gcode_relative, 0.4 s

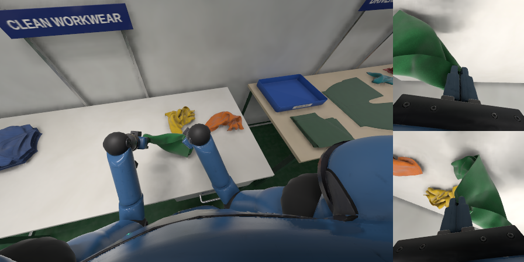R 461 -60 1035, 50 8 -86, -59 76 -27, 4. L 483 159 1044, 52 -12 -85, 27 96 3, 6. Base. Head -12 55. Camera 100 -15 1617, 56 -12 -82, -21 -98 0

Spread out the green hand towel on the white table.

T1 G91 G1 X44.3 Y-10.7 Z43.2 A-2.6 B-5.6 C5.0 S0.0
T2 G91 G1 X30.1 Y-1.0 Z36.9 A-2.0 B-4.1 C2.5 S4.4
